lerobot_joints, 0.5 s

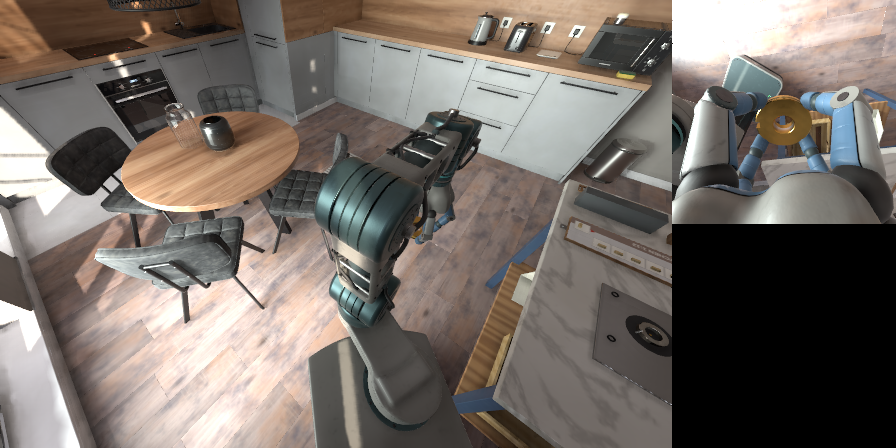R joints -18 68 -15 119 1 77 55, 379 -141 1069, 0 0 -100, -26 -97 0, 67, tips 0 -42 157, 42 0 157, 0 44 157, -44 0 157. Torso joints 587. Base. Head -11 49. Camera 16 149 1555, 64 -12 -76, -18 -98 0
{"j1.pos": -18.0, "j2.pos": 67.7, "j3.pos": -15.3, "j4.pos": 118.6, "j5.pos": 0.6, "j6.pos": 77.0, "j7.pos": 54.6, "grip.pos": 42, "thumb_x.pos": 0.0, "thumb_y.pos": -42.4, "thumb_z.pos": 157.0, "index_x.pos": 42.4, "index_y.pos": 0.0, "index_z.pos": 157.4, "middle_x.pos": 0.0, "middle_y.pos": 43.6, "middle_z.pos": 157.2, "ring_x.pos": -43.7, "ring_y.pos": 0.0, "ring_z.pos": 157.2, "t1.pos": 587.0, "forward.pos": 0.0, "left.pos": 0.0, "turn_left.pos": 0.0, "pan.pos": -10.5, "tilt.pos": 49.4}

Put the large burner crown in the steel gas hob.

{"j1.pos": -17.9, "j2.pos": 67.8, "j3.pos": -15.4, "j4.pos": 118.6, "j5.pos": 0.5, "j6.pos": 77.1, "j7.pos": 54.6, "grip.pos": 32, "thumb_x.pos": -1.0, "thumb_y.pos": -21.2, "thumb_z.pos": 150.8, "index_x.pos": 10.4, "index_y.pos": 0.0, "index_z.pos": 144.3, "middle_x.pos": -6.0, "middle_y.pos": 7.5, "middle_z.pos": 141.3, "ring_x.pos": -6.7, "ring_y.pos": -1.0, "ring_z.pos": 142.2, "t1.pos": 587.0, "forward.pos": 79.6, "left.pos": -12.3, "turn_left.pos": -18.4, "pan.pos": -10.5, "tilt.pos": 49.4}
